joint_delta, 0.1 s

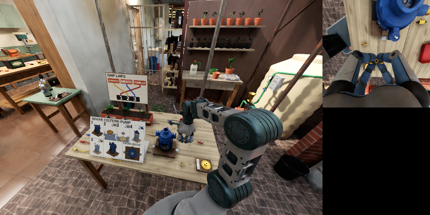R joints 77 -77 1 118 -1 61 73, 406 -159 198, 0 0 -100, 30 -95 0, 11, tips 0 -14 157, 15 0 157, 0 15 157, -15 0 157. Torso joints 575. Base. Camera 22 134 784, 77 -27 -58, -33 -94 0

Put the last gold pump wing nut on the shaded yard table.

R572455546536501417456489t500508496i489500494m500487493r513500493 T499 B500500500
